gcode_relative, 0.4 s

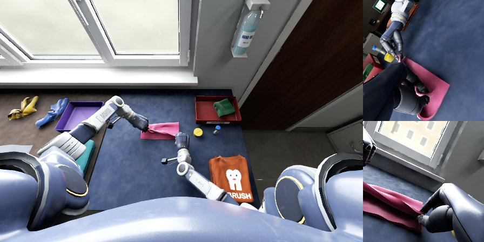R 417 30 34, 61 22 -76, 79 -9 60, 0, tips 14 40 125, 16 53 126, 6 45 63, -10 43 56, -22 42 51. L 454 239 36, 9 -5 -100, 46 89 0, 0, tips 12 -39 123, 17 -53 126, 7 -44 65, -10 -42 57, -22 -41 52. Base. Head 0 60. Camera 99 1 777, 50 0 -87, 0 -100 0

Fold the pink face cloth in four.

T1 G91 G1 X0.0 Y0.0 Z0.0 A0.0 B0.0 C0.0 S0.5
T2 G91 G1 X0.0 Y0.0 Z0.0 A0.0 B0.0 C0.0 S25.5
T2 M100 (thumb) 0.1 22.8 3.4
T2 M100 (index) -2.7 -26.1 2.5
T2 M100 (middle) 0.0 -0.6 2.3
T2 M100 (ring) 0.1 1.6 4.8
T2 M100 (little) 0.1 1.1 3.4
